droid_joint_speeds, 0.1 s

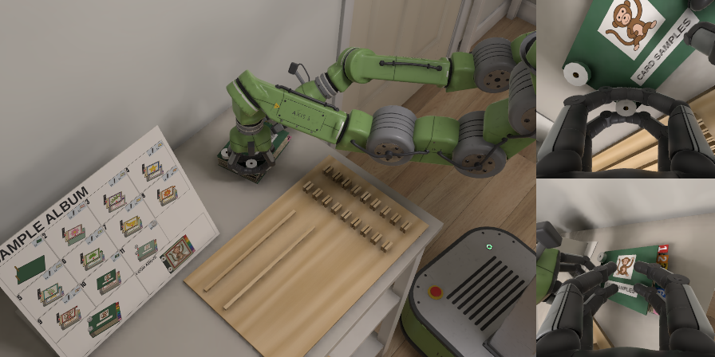R joints -46 52 -2 43 40 -47 114, 576 424 72, 33 78 -54, 50 -63 -60, 22, tips 18 -19 147, 18 19 146, -18 19 147, -18 -19 146. L joints 37 25 46 35 50 -135 69, 517 528 40, 1 1 -100, -57 -82 -1, 0, tips 18 5 130, 18 -2 130, -18 -4 131, -18 4 131. Torso joints 625. Base. Camera -231 1064 1236, 47 -37 -80, -63 -78 -1

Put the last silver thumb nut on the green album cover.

[0.00, -0.02, 0.04, -0.01, -0.01, -0.01, 0.01, 0.83, 0.000, 0.000, 0.000, 0.000, 0.000, 0.000, 0.000, 0.000, 0.000, 0.000, 0.000, 0.000, 0.03, 0.02, -0.27, 0.39, 0.17, -0.19, -1.91, 1.00, 0.000, 0.000, 0.000, 0.000, 0.000, 0.000, 0.000, 0.000, 0.000, 0.000, 0.000, 0.000, -0.002, 0.000, 0.000, 0.00]
